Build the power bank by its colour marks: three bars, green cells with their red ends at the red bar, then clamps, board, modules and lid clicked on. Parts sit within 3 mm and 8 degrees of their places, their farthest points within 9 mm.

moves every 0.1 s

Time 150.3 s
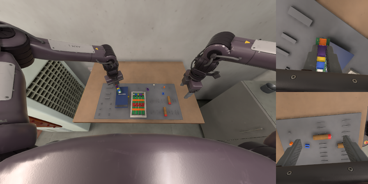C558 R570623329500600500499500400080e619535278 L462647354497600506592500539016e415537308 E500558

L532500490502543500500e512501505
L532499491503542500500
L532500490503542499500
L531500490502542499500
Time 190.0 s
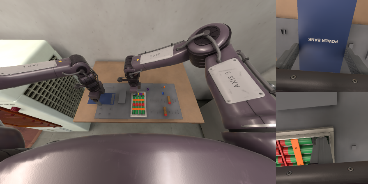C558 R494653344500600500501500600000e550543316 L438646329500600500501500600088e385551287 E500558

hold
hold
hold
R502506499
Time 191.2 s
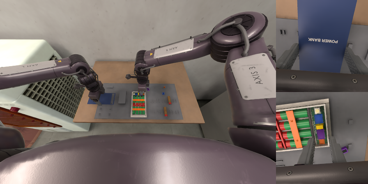C558 R510647343500600500505500600028e565536313 L438646328500600500501500600088e385551285 E500558

R551500501500503500500e540501493
R551499501500503500500e540503491
R551499501500504500500e541505488
R550499502500504500500e537507487
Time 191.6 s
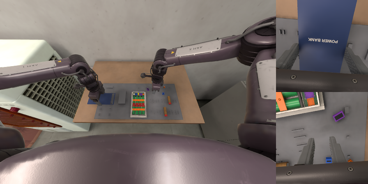C558 R532647344500600500510500599028e584537308 L438646328500600500501500600088e385551285 E500558

R547501501500503500500e533507486
R537503501500502500500e524508489
R526505500500502499500e516511493
R514508500
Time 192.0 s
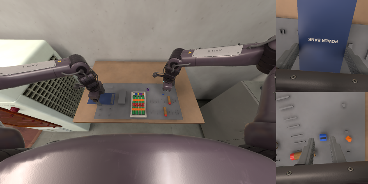C558 R548648345500600500514500599028e596540303 L438646328500600500501500600088e384551285 E500558

R505510499
R501506499
hold
hold
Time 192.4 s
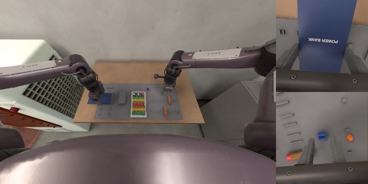C558 R550651345501600500514500599028e597542303 L438646328500600500501500600088e385551285 E500558

hold
R500506499500501501500
R500512499500502501500
R500512499
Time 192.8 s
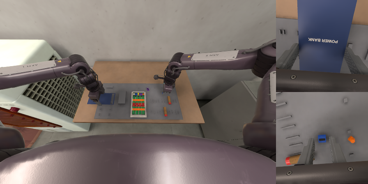C558 R550655345500600500516500599028e597543303 L438646328500600500501500600088e384551285 E500558

R500509499500501500500
hold
R500500499
R500499499501500500483
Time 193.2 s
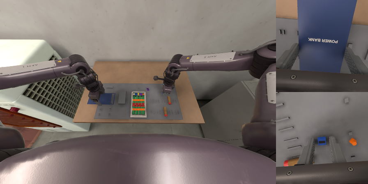C558 R550656345500600500517500599028e596545304 L438646328500600500501500600088e384551285 E500558

hold
hold
hold
hold
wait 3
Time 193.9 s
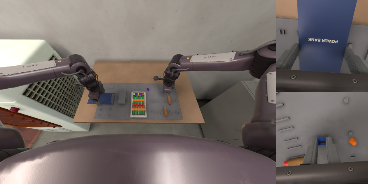C558 R550656345500600500517500599015e596545304 L438646328500600500501500600088e384551285 E500558

R500493499
R500486499
R499479499500502500500
R495477498500505500500
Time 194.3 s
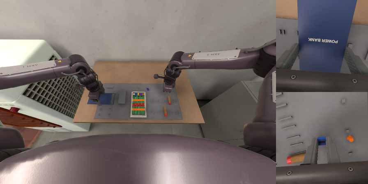C558 R549651345500600500518500598015e597542303 L438646328500600500501500600088e384551285 E500558

R485484498500512500500
R474494497499520500500
R464499496499527500500
R458499497500532500500
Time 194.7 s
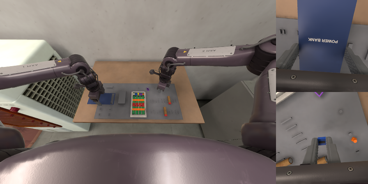C558 R538647345500600500545500589015e592543306 L438646328500600500501500600088e384551285 E500558

R456500496501534500500
R455500496501535500500
R456499496500535500500
R458499497500534500500
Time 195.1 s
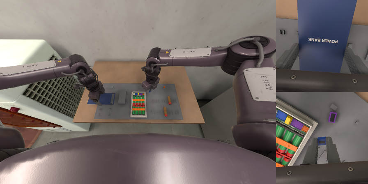C558 R518647343500600500584500554015e579549312 L438646328500600500501500600088e385551285 E500558

R458499497500533500500e461503509
R459500496500532500500e460500507
R467500497501527500500e468504504
R477502497501519501500e478502502
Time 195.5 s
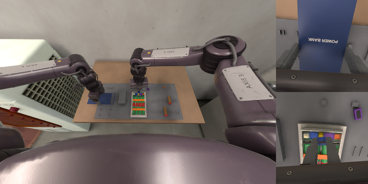C558 R501647342501600500600499510015e564550315 L438646328500600500501500600088e385551285 E500558

R489506498500511501500e485499501
R497508499e491501501
R501505499e496503500
R501501499e497501500
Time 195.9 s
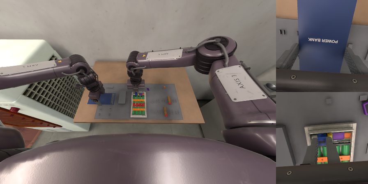C558 R497650342500600500600500500015e560550315 L438646328500600500501500600088e385551285 E500558

hold
hold
R501502499
R502504499500501500500
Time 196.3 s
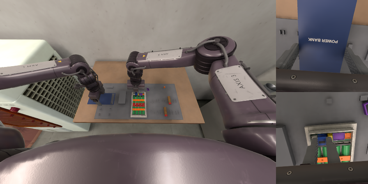C558 R497651342500600500600500500015e560551315 L438646328500600500501500600088e385551285 E500558

R502504499
R501503499
R501502498
R501501498501500500510
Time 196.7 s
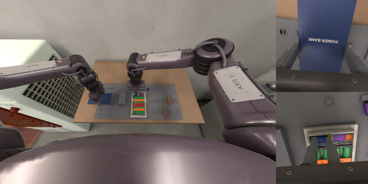C558 R497652342500600500600500499015e559552315 L438646328500600500501500600088e385551285 E500558

R501501499501500500505
R501500499
hold
hold
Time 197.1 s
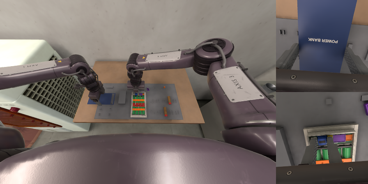C558 R497653342500600501600500499021e559552315 L438646328500600500501500600088e385551285 E500558

hold
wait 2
R501497499
R501495499500500500480
hold
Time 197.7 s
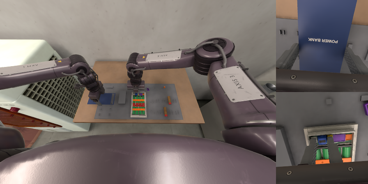C558 R497652342500600500600500499020e559551315 L438646328500600500501500600088e385551285 E500558

hold
hold
hold
hold
hold
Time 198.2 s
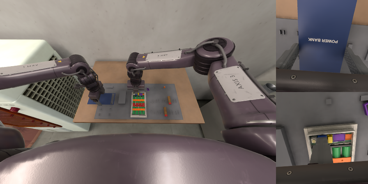C558 R497652342500600500600500499000e559551315 L438646328500600500501500600088e385551285 E500558

R501501498
R501504498
hold
hold
hold
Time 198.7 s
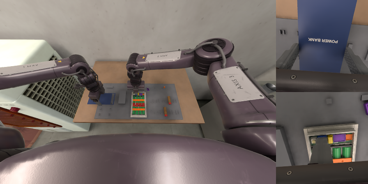C558 R497652342500600501600500499000e559552315 L438646328500600500501500600088e385551285 E500558

R502505499
R502509499
R502514499
R502517498
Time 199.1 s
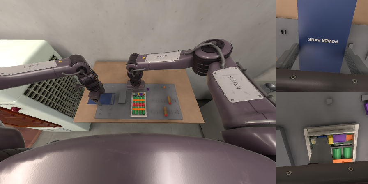C558 R497653344500600501600500499000e559553317 L438646329500600500501500600088e385551287 E500558

R502517499
hold
hold
hold
R502506498
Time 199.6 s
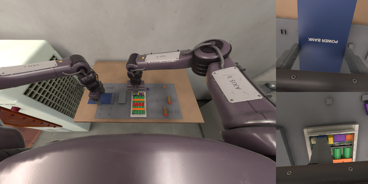C558 R497653344500600501600500499000e558553317 L438646329500600500501500600088e385551287 E500558

R502496498499500500534
R502489499
R503484499501502500500
R506486499501507500500
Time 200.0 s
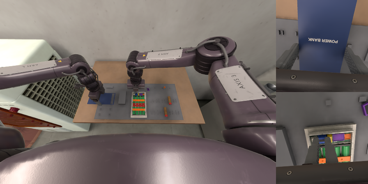C558 R498649342500600500600500498018e560550314 L438646328500600500501500600088e385551284 E500558

R511492502500513500500
R516497507500521500500
R519500510500528500500e512503500
R522500511500532500500e511497499
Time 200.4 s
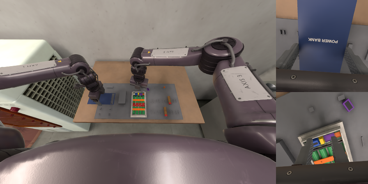C558 R504647346500600500594500467034e565551315 L438646328500600500501500600088e385551285 E500558

R523499511500533500500e512497499
R522499510500532500500e513503499
R522500509500531500500e513507499
R522499510500531500500e509500498
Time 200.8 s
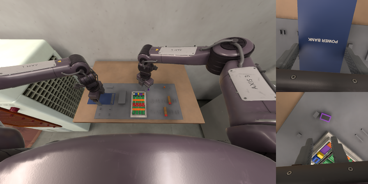C558 R513647351500600500567500426034e571551314 L438646328500600500501500600088e385551285 E500558

R521500510500529500500e508496499
R516503508501523500500
R511506504500515500500
R506508501500508500500
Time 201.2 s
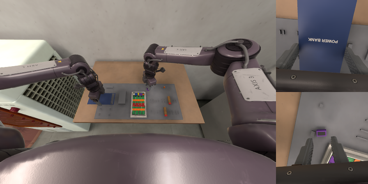C558 R520649354500600500537500407034e575551313 L438646328500600500501500600088e385551285 E500558

R503508500
R501505499
hold
hold
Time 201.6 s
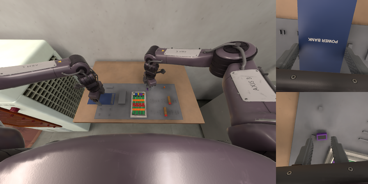C558 R521651355500600500535500406034e575553313 L438646328500600500501500600088e385551285 E500558

hold
R501506499
R501513499
R501513498
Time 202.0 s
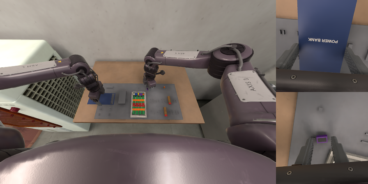C558 R521655355500600500535500406034e574554313 L438646328500600500501500600088e385551285 E500558

R501509498500499500500
R501504499
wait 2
R501499499500500500483
hold
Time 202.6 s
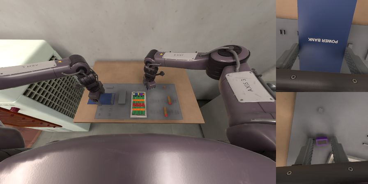C558 R521657355501600500536499407034e573556313 L438646328500600500501500600088e385551285 E500558

hold
hold
hold
hold
